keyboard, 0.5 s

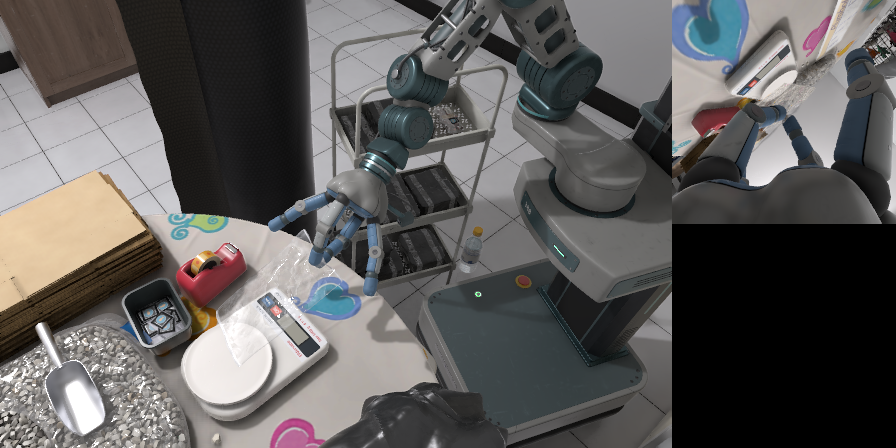R -30 682 516, -55 50 -67, -32 -87 -39, 0, tips 0 -9 159, 102 0 153, 0 10 159, -104 0 152. Camera 824, 0 76 65, 100 1 0

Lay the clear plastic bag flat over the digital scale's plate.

> a9 f4 s9 q1 ring 1 0 0
